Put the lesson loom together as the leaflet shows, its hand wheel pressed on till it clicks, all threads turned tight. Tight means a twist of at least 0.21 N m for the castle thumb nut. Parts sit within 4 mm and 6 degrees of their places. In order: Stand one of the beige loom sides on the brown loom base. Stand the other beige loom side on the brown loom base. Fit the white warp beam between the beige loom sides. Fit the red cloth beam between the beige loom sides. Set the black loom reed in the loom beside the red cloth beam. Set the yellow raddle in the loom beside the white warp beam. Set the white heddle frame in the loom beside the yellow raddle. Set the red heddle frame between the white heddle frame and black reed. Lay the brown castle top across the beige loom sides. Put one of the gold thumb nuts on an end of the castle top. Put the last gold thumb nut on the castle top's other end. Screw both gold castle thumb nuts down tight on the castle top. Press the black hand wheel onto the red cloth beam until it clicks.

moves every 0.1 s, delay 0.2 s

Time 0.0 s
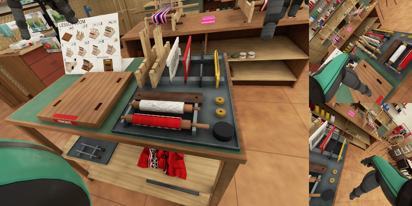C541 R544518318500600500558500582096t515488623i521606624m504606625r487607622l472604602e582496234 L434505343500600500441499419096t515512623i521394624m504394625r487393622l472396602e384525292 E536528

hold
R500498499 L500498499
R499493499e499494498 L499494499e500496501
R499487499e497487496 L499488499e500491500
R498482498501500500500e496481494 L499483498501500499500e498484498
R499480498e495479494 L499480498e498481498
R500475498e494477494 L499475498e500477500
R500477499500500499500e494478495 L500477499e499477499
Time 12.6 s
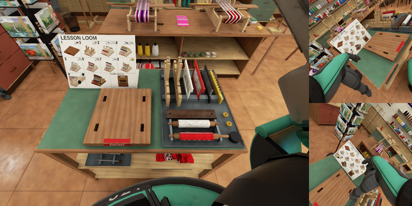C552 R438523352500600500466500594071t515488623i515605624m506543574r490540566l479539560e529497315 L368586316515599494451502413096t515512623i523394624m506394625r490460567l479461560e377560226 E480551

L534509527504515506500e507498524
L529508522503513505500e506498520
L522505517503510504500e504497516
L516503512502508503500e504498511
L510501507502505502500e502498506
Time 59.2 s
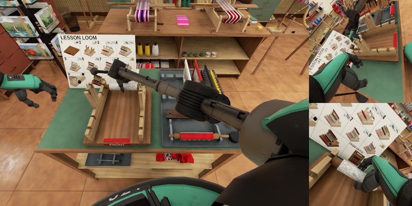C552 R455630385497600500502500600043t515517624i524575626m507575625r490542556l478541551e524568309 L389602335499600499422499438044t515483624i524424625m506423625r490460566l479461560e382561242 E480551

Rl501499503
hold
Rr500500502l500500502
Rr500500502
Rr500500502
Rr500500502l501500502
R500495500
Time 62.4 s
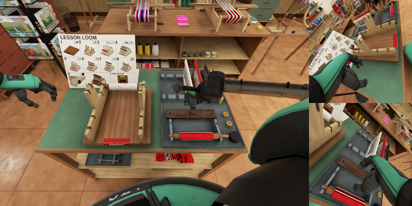C552 R536619335497598482502519598054t515512624i524581625m507581625r490541566l479539560e610543284 L389601335499600499422499438044t515483624i524424625m506423625r490460566l479461560e382561243 E480551

R517525469
R511526479497500500500
R506522489
R503515496
R500507499
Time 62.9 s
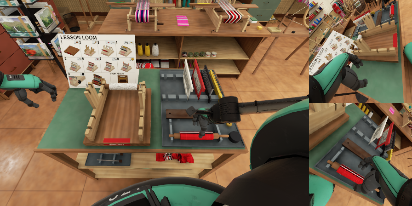C552 R544630319496597475502525597054t515512624i524581625m507581625r490541566l479539560e613531281 L389601335499600499422499438044t515483624i524424625m506423625r490460566l479461560e382561243 E480551

hold
hold
hold
hold
R500506501
R500513501
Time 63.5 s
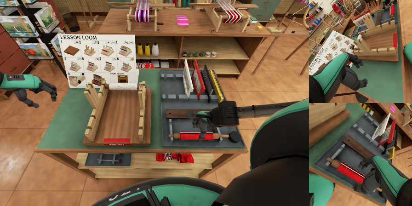C552 R544633318496597474502526597054t515512624i524581625m507581625r490541566l479539560e613533281 L389601335499600499422499438044t515483624i524424625m506423625r490460566l479461560e382561243 E480551

R500518501
R500518500t500503500i500497500m500497500
R500516500500499500500t500506500i500495500m500495500
R500512499i500495500m500495500
R501507500500500500500t500505500i500495500m500495500
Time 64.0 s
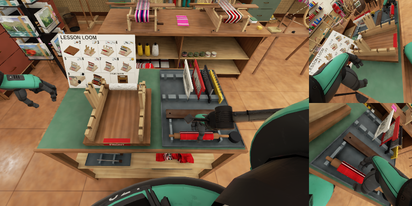C552 R544640318496597474502526597051t515513624i524580625m507580625r490541566l479539560e613539280 L389601335499600499422499438044t515483624i524424625m506423625r490460566l479461560e382561242 E480551

Rt500504500i500495500m500495500
R500500500t500504500i500495500m500495500
Rt500504500i500495500m500495500
Rt500499500i500495500m500495500
Ri500494500m499500500
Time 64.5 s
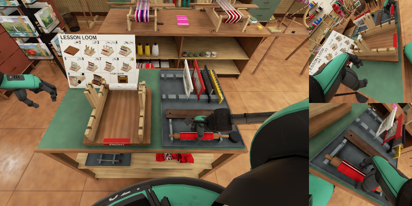C552 R544643318496596474501526597036t515520624i524572625m507571625r490541566l479539560e612542280 L389601335499600499422499438044t515483624i524424625m506423625r490460566l479461560e382561242 E480551

Rt500504499i499498499m500499499
Rt501513498i499498499m500497499r500500498l500501498
R500498500t501518496i499496498m500494498r500500497l500500497
R500494500t501516497i499494499
R499487501i499492498m500492497r500500497l501500497
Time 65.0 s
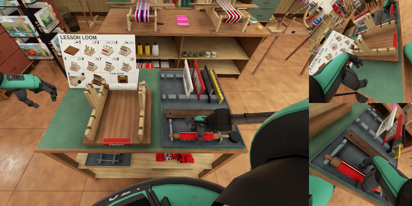C552 R544643318496596474501526597033t515521624i524570625m506570625r490541565l479539558e612542280 L389601335499600499422499438044t515483624i524424625m506423625r490460566l479461560e382561242 E480551

R497476502m500492498r500500497
R493467502l501501498
R484461504r500500497l500500498
R474461507
R464468508r500501497l500500498
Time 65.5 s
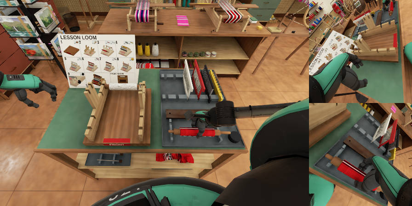C552 R542632319496597474502526597032t515522624i523570625m507570625r490541561l479540555e613536281 L389601335499600499422499438044t515483624i524424625m506423625r490460566l479461560e382561242 E480551

R456476509500500500500
R450483508501500500500e474558516
R447487506502500500500r500501498l500501499
R445491502504500500500
R445495499505500500500
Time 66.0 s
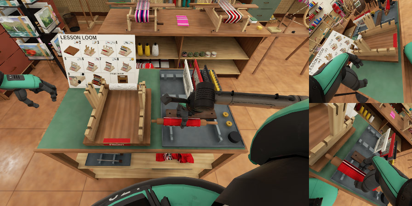C552 R522619323496597475502525597032t515522624i523569625m507570625r490542557l479540552e607552285 L389602335499600499422499438044t515483624i524424625m506423625r490460566l479461560e382561242 E480551

R445497496506500501500
R445498494506500501500i500493499r499501499l500501499
R445498494507500500500e446527513
R445498494507500500500e445520512
R445498495507500500500e445516510
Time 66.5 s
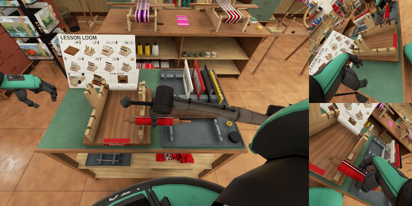C552 R493617323496599484502516599032t515522624i524570625m507570625r490543556l478541551e583576294 L389602335499600499422499438044t515483624i524424625m506423625r490460566l479461560e382561242 E480551

R446499494506500501500e446513507
R448500494506500501500e448509504
R451500495506500501500e452504501
R460503496505500500500e461502499
R471508496504500500500e473501497
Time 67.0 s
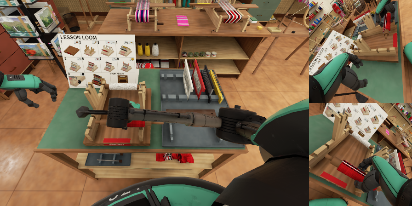C552 R466617321496600495502505600032t515522624i524569625m507570625r490543555l478542550e554584299 L389602335499600499422499438044t515483624i524424625m506423625r490460566l479461560e382561242 E480551

R483510498
R493508499
R499505499
hold
R500500500t502514497m499492497
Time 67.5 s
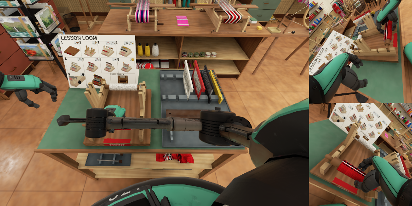C552 R455621320496600499502501600032t515522624i524569625m507570625r490543555l478542550e541585298 L389602336499600499422499438044t515483624i524424625m506423625r490460566l479461560e383561242 E480551

hold
hold
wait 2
R500501500
R500504500
R500506500
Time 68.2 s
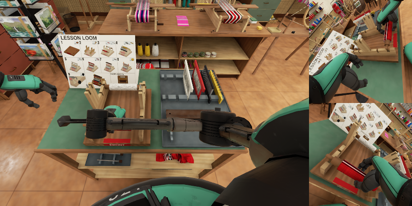C552 R454621320496600499502501600032t516522624i524569625m506569625r490543555l478542550e541585298 L389602336499600499422499438044t515483624i524424625m506423625r490460566l479461560e382561242 E480551

R500505500500500499500
R500505500
R499505500
R500506500
R500505500
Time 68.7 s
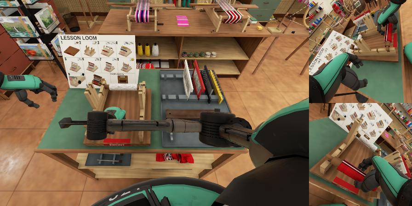C552 R454624320497600499502501600032t516522624i524569625m506569625r490543555l478542550e541586297 L389602336499600499422499438044t515483624i524424625m506423625r490460566l479461560e382561242 E480551

R500504500
R500504500
R500505500
R501505500
R500505500
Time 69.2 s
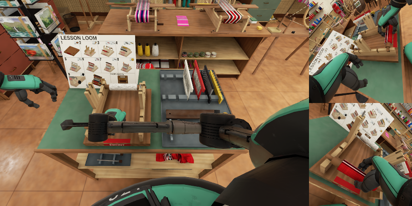C552 R454626320497600499502501600032t515522624i524569625m506569625r490543555l478542550e541586296 L389602336499600499422499438044t515483624i524424625m506423625r490460566l479461560e382561243 E480551

R500505500
R500505499
R501505499
R500504500
R500502500
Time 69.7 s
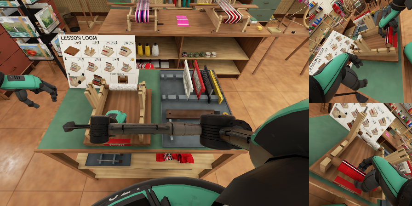C552 R454629320497600499502501600032t515522624i524569625m506569625r490543555l478542550e541587296 L389602336499600499422499438044t515483624i524424625m506423625r490460566l479461560e382561243 E480551

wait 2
Rt501509498i499496499m500495498
Rt500502500i500499500m500499500
Rt500499500i500501500m500501500
Rt500499500i500502500m500501500
Rt500498500i500502500m500502500
Rt500498500i500503500m500503500
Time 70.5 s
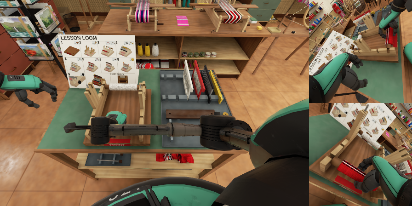C552 R454630320497600499502501600035t515520624i524570626m506570625r490543555l478542550e542587295 L389602336499600499422499438044t515483624i524424625m506423625r490460566l479461560e382561243 E480551

Rt500494500i500508500m500507500r500499502l500499501
Rt500495500m500507500r500498506l501498505
Rr500499504l500499504
Rt500499500r501498504l501498504
Rm500501500r500499505l501499504
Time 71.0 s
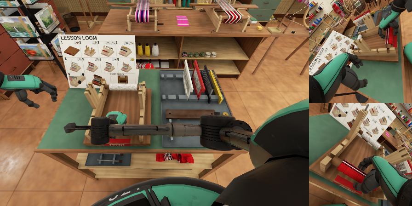C552 R454631320497600499502501600048t515515624i524579626m506578625r490541559l478540553e542587295 L389602336499600499422499438044t515483624i524424625m506423625r490460566l479461560e382561243 E480551

Rl501499504
Rl500501503
Rr500500502l500500501
Rl500500501
R500498500
R500493500
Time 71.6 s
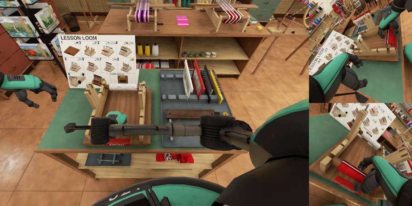C552 R454631320497600499502501600050t515514624i524579626m506579625r490540565l478539559e542587295 L389602336499600499422499438044t515483624i524424625m506423625r490460566l479461560e382561243 E480551

R501485500
R505475501e503495508
R512469502499500500500t500504500i500496500m500496500e509493510
R523468504498499501500t500510500i500490500m500491500e520493510
R534472505496498501500t500503500i499498500m500499500
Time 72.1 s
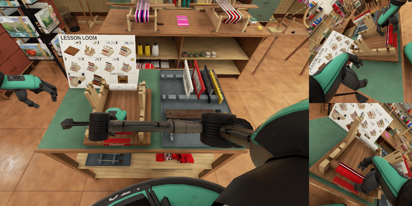C552 R456623321497600500502501600050t515514624i524579626m506579625r490540566l478539560e542586297 L389602336499600499422499438044t515483624i524424625m506423625r490460566l479461560e383561243 E480551

R546482507495498501500i499498500m500499500
R552489508494498501500t500502500i500496500m500496500
R555494510494498501500t500504500m500495500
R555495511495499502500m500495500e559481494
R555495513496502502500m500499500e558476492
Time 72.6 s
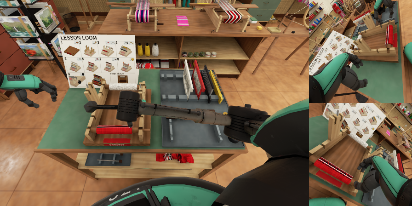C552 R476612323494599492498508600036t515520624i524571626m506572625r490540566l478539560e560582299 L389602335500600499422499438044t515483624i524424625m506423625r490460566l479461560e382561242 E480551

R553495515497505501500t501505499i499496499m500497499r500500499l501500499e552474490
R550495519498509501500t500503500i500499500m500499500r500500501l501500500
R546495522500512501500t500503500i500498500m500498500r500501500
R541496524501515501500t500498500i500502500m500501500r500500501
R535497524502517501500t500499500m500500501
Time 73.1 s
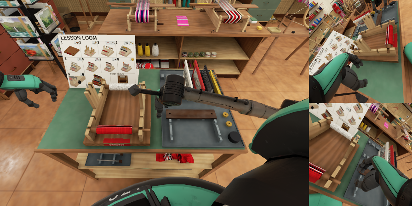C552 R503610331490599487506513599027t515526624i524567625m506568625r490540566l479539559e588571294 L389602336499600499422499438044t515483624i524424625m506423625r490460566l479461560e382561243 E480551

R531498524503519501500
R528498524504519500500t500501500
R526498524504519500500m500500499
R525497523504518500500m500500499
R525497524504518501500e503494501
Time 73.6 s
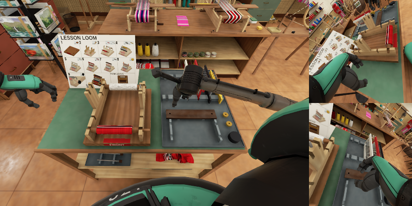C552 R520609343485599496536509593028t515525624i524568625m506568626r490540567l479539560e598563290 L389602336499600499422499438044t515483624i524424625m506423625r490460566l479461560e382561243 E480551

R526498524504519501500
R526498524504519500500
R525498523504519500500
R525497523504518500500
R525497523504518501500
